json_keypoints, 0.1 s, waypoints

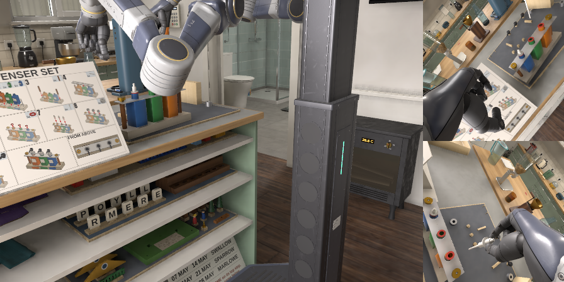R 503 102 1195, 0 -1 -100, 76 64 0, 1, tips 15 35 124, 16 57 125, 7 46 63, -10 42 56, -22 42 51. L 317 426 1155, 0 0 -100, -94 33 0, 22, tips 17 -21 106, 16 -73 108, 6 -43 74, -10 -40 66, -22 -39 60. Base. Camera -580 916 1247, 67 -67 -32, -71 -70 -3
{"right": {"points": [502.6, 102.4, 1314.5, 494.9, 94.8, 1194.6, 511.2, 108.5, 1194.5], "thumb": [15.1, 34.8, 124.4], "index": [16.0, 56.7, 125.5], "middle": [6.7, 45.5, 63.2], "ring": [-10.4, 42.0, 56.2], "little": [-22.0, 41.8, 50.9]}, "left": {"points": [316.9, 425.9, 1275.2, 297.1, 432.7, 1155.2, 336.6, 418.8, 1155.2], "thumb": [16.6, -21.0, 106.3], "index": [16.5, -72.7, 108.0], "middle": [6.3, -43.3, 74.3], "ring": [-9.9, -40.0, 65.9], "little": [-21.7, -39.0, 59.8]}, "base": [0.0, 0.0, 0.000]}

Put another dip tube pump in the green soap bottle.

{"right": {"points": [453.9, 175.6, 1304.4, 446.3, 168.2, 1184.4, 462.3, 181.7, 1184.4], "thumb": [16.1, 50.5, 119.5], "index": [18.8, 42.6, 119.9], "middle": [6.7, 44.6, 63.5], "ring": [-10.6, 42.2, 56.1], "little": [-21.6, 41.8, 50.8]}, "left": {"points": [318.0, 425.9, 1275.5, 297.4, 432.2, 1155.6, 337.0, 418.2, 1155.4], "thumb": [16.6, -20.4, 107.1], "index": [17.2, -72.3, 107.9], "middle": [6.3, -43.2, 74.4], "ring": [-9.9, -40.0, 65.8], "little": [-21.5, -38.9, 59.9]}}
